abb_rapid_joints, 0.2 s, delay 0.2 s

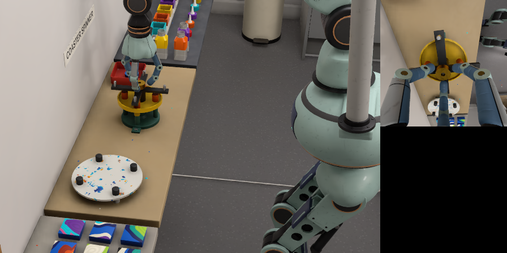R joints -13 33 97 -2 43 -140, 502 119 924, 1 1 -100, -90 44 0, 41, tips 0 -29 147, 24 14 146, -24 14 147. Torso joints 291. Base. Camera -41 1542 1840, 22 -79 -57, -96 -28 2
MoveAbsJ [-12.8,33.1,96.9,-1.6,42.7,-140.1], vmax, fine, tool0;
g_MoveTo 40.5;
Set_thumb [0.0,-28.7,146.7];
Set_index [24.1,14.2,146.1];
Set_middle [-24.2,14.2,146.9];
Set_torso [290.7];
Set_base [0.0,0.0,0.0];

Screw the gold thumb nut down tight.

MoveAbsJ [-12.7,33.1,96.8,-1.3,42.8,-168.1], vmax, fine, tool0;
Set_thumb [0.0,-28.6,146.8];
Set_index [24.2,14.3,146.1];
Set_middle [-24.1,14.2,147.0];
Set_base [0.1,0.0,0.0];
